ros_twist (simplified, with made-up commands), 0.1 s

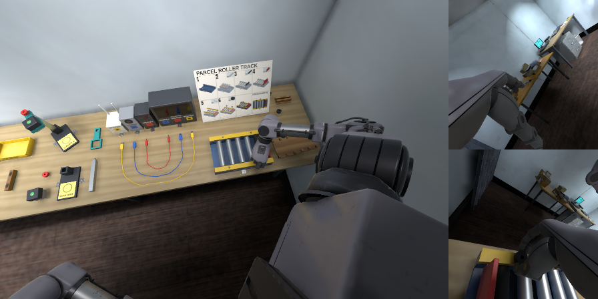R 165 -383 78, 0 0 -100, -28 96 0, 28, tips 15 25 124, 22 69 125, 5 67 125, -11 40 66, -27 38 59. L 436 495 297, -26 37 -89, 11 -91 -41, 96, tips 15 12 123, 26 -105 124, 5 -106 125, -16 -106 122, -40 -102 103. Base. Head -60 68. Camera 188 -49 924, 19 -32 -93, -87 -50 0

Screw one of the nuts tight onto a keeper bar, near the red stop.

right_twist: {linear: {x: 0.000, y: 0.004, z: 0.001}, angular: {x: 0.07, y: 0.06, z: -0.55}}
right_gripper: {position: 0.024}
right_thumb: {thumb_x: -0.001, thumb_y: -0.037, thumb_z: 0.001}
right_index: {index_x: -0.002, index_y: -0.032, index_z: 0.000}
right_middle: {middle_x: 0.000, middle_y: -0.030, middle_z: 0.003}
right_ring: {ring_x: 0.000, ring_y: 0.000, ring_z: 0.000}
right_little: {little_x: 0.000, little_y: 0.000, little_z: 0.000}
left_twist: {linear: {x: 0.000, y: 0.000, z: 0.000}, angular: {x: 0.00, y: 0.00, z: 0.00}}
left_gripper: {position: 0.096}
left_thumb: {thumb_x: 0.000, thumb_y: 0.000, thumb_z: 0.000}
left_index: {index_x: 0.000, index_y: 0.000, index_z: 0.000}
left_middle: {middle_x: 0.000, middle_y: 0.000, middle_z: 0.000}
left_ring: {ring_x: 0.000, ring_y: 0.000, ring_z: 0.000}
left_little: {little_x: 0.000, little_y: 0.000, little_z: 0.000}
cmd_vel: {linear: {x: 0.000, y: 0.000}, angular: {z: 0.00}}
head: {pan: 0.00, tilt: 0.00}
